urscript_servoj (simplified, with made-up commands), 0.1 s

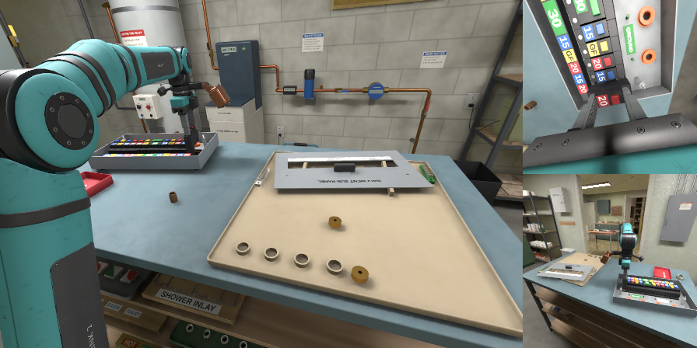R joints -37 16 76 0 89 95, 664 458 1004, 0 0 -100, 84 54 0, 44. Base. Camera 191 -280 1268, 66 57 -49, 63 -78 -6
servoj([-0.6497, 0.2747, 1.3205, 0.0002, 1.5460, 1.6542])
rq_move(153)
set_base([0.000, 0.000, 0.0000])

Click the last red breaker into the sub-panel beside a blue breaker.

servoj([-0.6502, 0.2717, 1.3822, -0.0002, 1.4864, 1.6549])
rq_move(176)
